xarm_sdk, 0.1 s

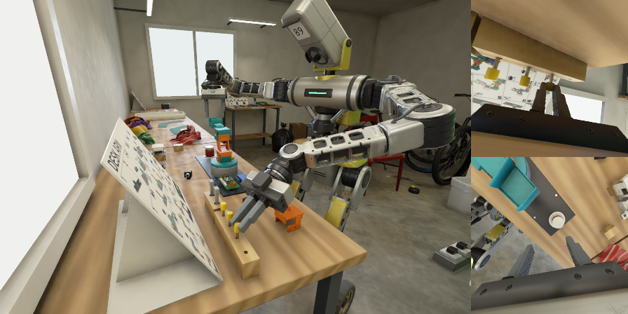R 331 -390 215, 1 0 -100, 67 -75 0, 64. L 662 176 74, 87 3 -50, -3 100 0, 13. Base. Camera 916 471 352, -60 -73 -32, -77 64 -1
right.set_servo_cartesian([330.5, -389.5, 214.7, 179.8, -0.3, 41.8])
right.set_gripper_position(491)
left.set_servo_cartesian([662.5, 176.0, 73.7, 179.6, 60.2, -178.5])
left.set_gripper_position(104)
base.move(0.0, 0.0, 0.0)

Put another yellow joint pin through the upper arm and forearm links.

right.set_servo_cartesian([330.4, -389.7, 214.4, 179.8, -0.3, 41.8])
left.set_servo_cartesian([662.6, 175.5, 95.2, 180.1, 60.2, -178.0])
left.set_gripper_position(3)
base.move(0.2, 0.0, 0.0)
